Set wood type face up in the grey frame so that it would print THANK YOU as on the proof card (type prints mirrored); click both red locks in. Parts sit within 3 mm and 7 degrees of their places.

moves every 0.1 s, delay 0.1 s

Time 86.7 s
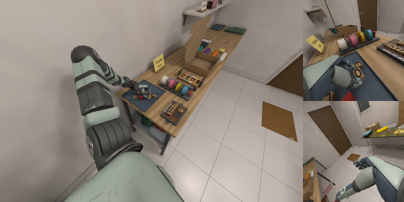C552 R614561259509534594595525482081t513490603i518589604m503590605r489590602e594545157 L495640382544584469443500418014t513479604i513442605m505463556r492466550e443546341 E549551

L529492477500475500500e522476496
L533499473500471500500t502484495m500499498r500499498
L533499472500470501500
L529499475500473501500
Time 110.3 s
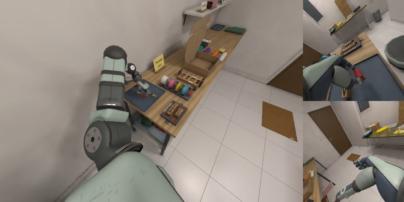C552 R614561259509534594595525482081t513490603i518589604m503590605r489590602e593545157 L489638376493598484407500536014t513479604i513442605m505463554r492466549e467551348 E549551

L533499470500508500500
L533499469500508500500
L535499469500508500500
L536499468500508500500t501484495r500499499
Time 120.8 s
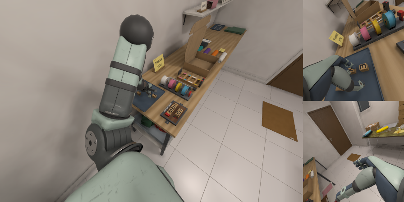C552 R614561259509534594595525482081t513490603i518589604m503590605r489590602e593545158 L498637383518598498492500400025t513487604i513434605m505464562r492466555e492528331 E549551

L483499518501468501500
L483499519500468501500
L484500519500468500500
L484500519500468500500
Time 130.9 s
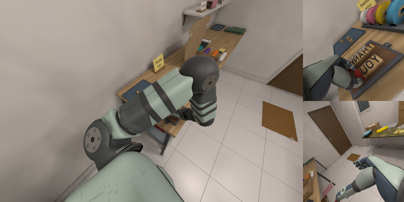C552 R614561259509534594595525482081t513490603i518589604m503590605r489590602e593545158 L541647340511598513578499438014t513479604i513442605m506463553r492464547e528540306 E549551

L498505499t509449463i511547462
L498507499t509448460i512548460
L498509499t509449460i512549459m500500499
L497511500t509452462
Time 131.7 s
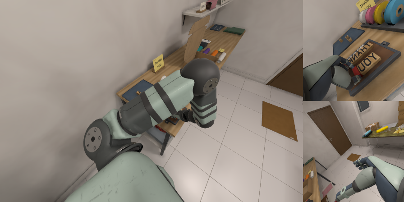C551 R614561260509533594595525482081t513490603i518589604m503590605r489590602e592545160 L542648340512598515578500438009t513472602i513437603m506463553r492463547e529542307 E549551

hold
L493511502t507458470i510552468
L493508502t506463477i509548476m500499499
L493505503t504468483i507543482
L494502503t503474488i506537487r500500499
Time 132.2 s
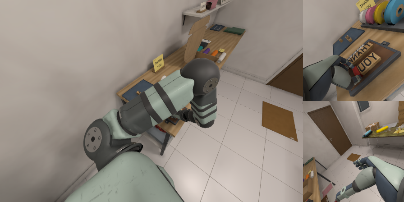C552 R614561260509534594595525482081t513490603i518589604m503590605r489590602e592545160 L542648340512598514578500437011t513474602i513438603m506462552r492463547e529542307 E549551

L495500503t502479492i504530492
L496499502t502479493i504525494
L497496501t502478493i503520495r500500501
L498495501t502478494i502517495
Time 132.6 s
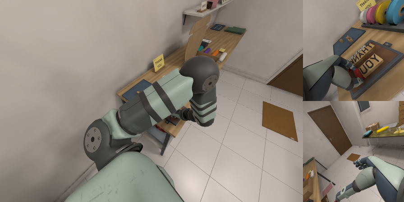C552 R614561259509534594595525482081t513490603i518589604m503590605r489590602e593545158 L541647340511598513578499438015t514480604i515444605m506462552r492463546e528540307 E549551

L499495501t501479494i500516495
L499495501i502515495m500500501
Lt502480494
hold
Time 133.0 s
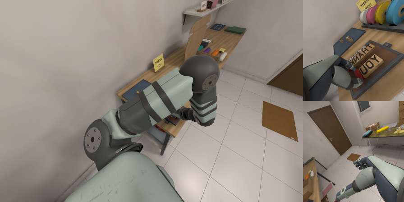C552 R614561259509534594595525482081t513490603i518589604m503590605r489590602e592545157 L541646339511599513578499438015t512480605i513443605m506462553r492463547e528540306 E549551

hold
L498495500t502489498i501508498
L498494500t500499500i500501500
Lt500501500i500499500
hold
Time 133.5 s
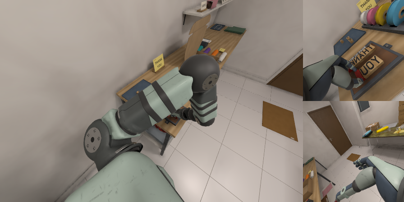C552 R614561259509534594595525482081t513490603i518589604m503590605r489590602e593545158 L541645340511598514578500438011t513477604i513445605m506462553r492463547e527539306 E549551

Lt500506500i500494500m500501504r500502504
Lt500506500i500493500m500502506r500503505
Lm500502506r500502505
Lm500500505r500501505
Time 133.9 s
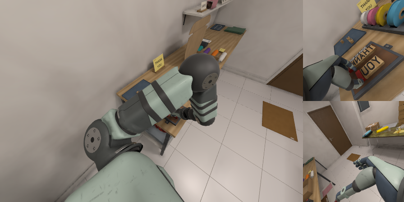C552 R614561259509534594595525482081t513490603i518589604m503590605r489590602e593545158 L541645340511598514578500438020t512484605i513438605m506463557r492466551e527539306 E549551

Lt500501500m500500504
L499500499r500500503
hold
Li499500500
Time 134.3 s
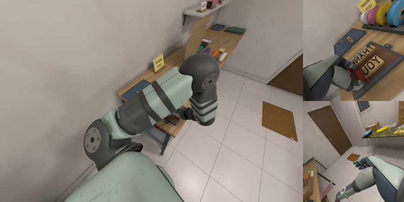C552 R614561259509534594595525482081t513490603i518589604m503590605r489590602e593545158 L541645340511598513578500438023t512486605i513436605m505464562r492466555e528539306 E549551

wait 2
L499492500
L498484500t500502500i500498500
L496475499t500503500i500497500
L494470499t500501500i500499500
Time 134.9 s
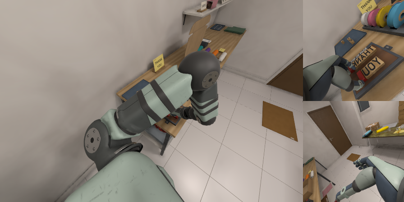C552 R614561259509534594595525482081t513490603i518589604m503590605r489590602e593545158 L541641339511598514578500438024t512486605i512435605m505464562r492466555e525534305 E549551

L489466498t500504500i500496500
L484465497t500501500i500499500
L482466496t500505500i500496500
L481469496t500501500i500499500
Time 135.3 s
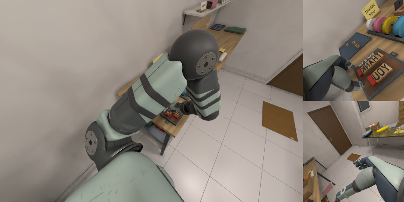C552 R614561259509534594595525482081t513490603i518589604m503590605r489590602e593545158 L536627338512598514578499438028t512489605i512432605m505464562r492466555e516522302 E549551

L485476497t500504500i500496500
L489483498t500506500i500493500
Lt500509500i500491500
L498497500
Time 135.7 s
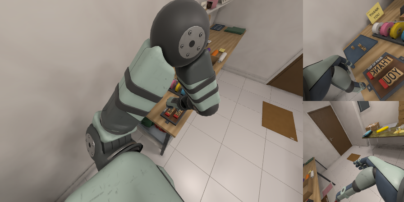C552 R614561259509534594595525482081t513490603i518589604m503590605r489590602e593545158 L531617337511598514578499438036t512494605i512427605m505464562r492466555e509516300 E549551

Lt501505500
hold
L498500500
hold
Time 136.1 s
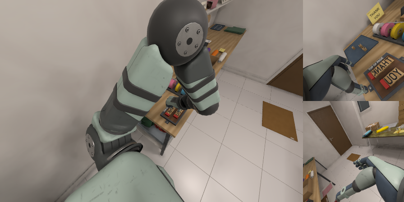C552 R614561259509534594595525482081t513490603i518589604m503590605r489590602e593545158 L531617337511598513578500438045t513500605i512422605m505464562r492466555e509516300 E549551

hold
hold
hold
hold
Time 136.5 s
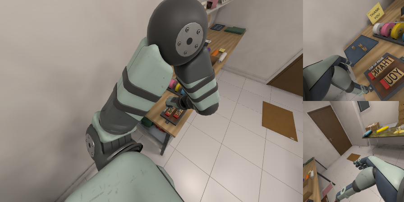C552 R614561259509534594595525482081t513490603i518589604m503590605r489590602e593545158 L531617337511598513578500438045t513500605i512422605m505464562r492466555e509516300 E549551

hold
hold
hold
hold
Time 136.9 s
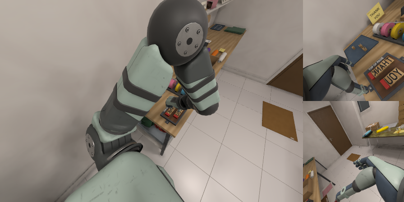C552 R614561259509534594595525482081t513490603i518589604m503590605r489590602e593545158 L531617337511598513578500438045t513500605i512422605m505464562r492466555e509516300 E549551

done
